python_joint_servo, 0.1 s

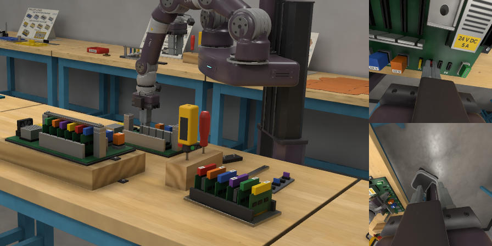R joints 72 -5 45 104 0 36 -23, 157 -477 1128, 0 0 -100, -75 -66 0, 40. L joints -51 59 25 76 0 21 92, 328 -146 894, 0 0 -100, 66 -75 0, 4. Torso joints 869. Base. Camera 624 1849 1415, -21 -95 -24, -98 21 4
right.servo_j([1.251, -0.093, 0.790, 1.809, 0.005, 0.636, -0.407])
right.gripper.move(0.040)
left.servo_j([-0.896, 1.024, 0.433, 1.321, 0.005, 0.360, 1.610])
left.gripper.move(0.004)
torso.move(0.869)
base.move(0.000, 0.000, 0.000)

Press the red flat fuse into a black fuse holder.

right.servo_j([1.252, -0.092, 0.791, 1.809, 0.006, 0.635, -0.409])
left.servo_j([-0.898, 1.024, 0.431, 1.320, 0.004, 0.365, 1.613])
left.gripper.move(0.000)
